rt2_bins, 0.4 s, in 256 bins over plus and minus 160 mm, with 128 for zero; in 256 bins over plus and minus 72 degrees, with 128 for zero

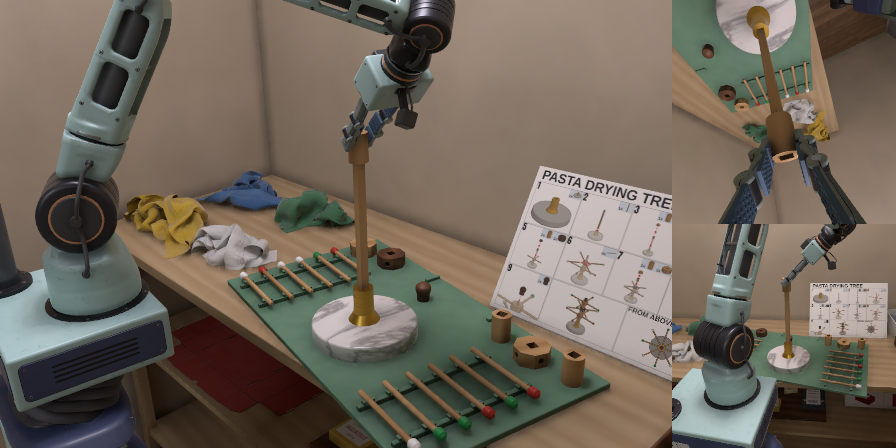R 483 -61 397, 7 69 -72, -99 10 1, 26. Base. Camera -174 -966 700, 51 77 -38, 82 -57 -5

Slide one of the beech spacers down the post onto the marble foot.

0 128 128 120 128 128 128 253 128 128 128
